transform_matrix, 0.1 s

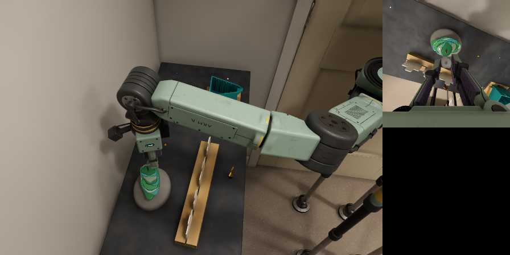R 790 239 185, 0 0 -100, 34 -94 0, 22. Camera 634 617 840, 9 -60 -80, -99 -15 0
matrix: 0.939 0.343 -0.001 0.790 0.343 -0.939 -0.001 0.239 -0.001 0.000 -1.000 0.185; gripper: 0.022

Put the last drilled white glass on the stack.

matrix: 0.940 0.342 0.000 0.796 0.342 -0.940 -0.001 0.241 -0.001 0.000 -1.000 0.183; gripper: 0.018
